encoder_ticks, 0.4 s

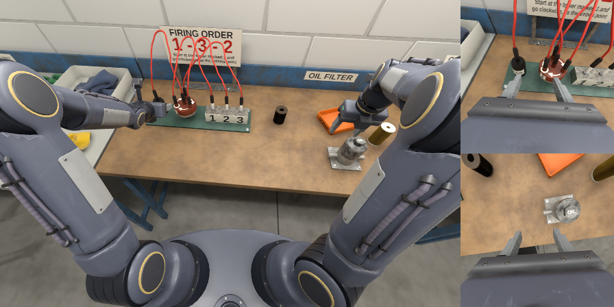R joints -32 24 -63 95 8 56 -21, 460 -378 209, 15 -3 -99, -17 -99 0, 66. L joints -3 30 -18 106 -34 -13 14, 623 277 166, 81 -7 -58, -9 -100 -1, 65. Torso joints 558. Base. Head 0 56. Camera 43 0 699, 55 0 -83, 0 -100 0
1679,2323,1326,3125,2134,2687,1813,66,2011,2393,1846,3249,1660,1900,2211,65,558,0,0,2048,2048,2689

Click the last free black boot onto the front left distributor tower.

1679,2323,1326,3125,2134,2687,1813,66,2348,2334,2224,3207,1518,2140,2216,65,558,0,0,2048,2049,2689
